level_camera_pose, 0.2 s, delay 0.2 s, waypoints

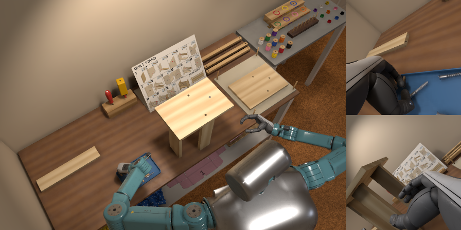R 327 1355 734, -94 -4 -34, -34 2 94, 38, tips 15 20 124, 21 73 125, 4 73 125. L -266 1546 565, 0 100 0, 97 0 -25, 2, tips 18 -34 105, 19 -58 106, 6 -44 73. Base. Camera 2397, -2 86 51, 100 2 0
R582839433406496466466502594038t500500500i500500500m500500500 L434887391500600500597500475002t500500500i500500500m500500500 B500500500

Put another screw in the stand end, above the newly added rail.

Rt500499500 L434886391500600500597500475007t500502502i499495502m500500501 B501500500
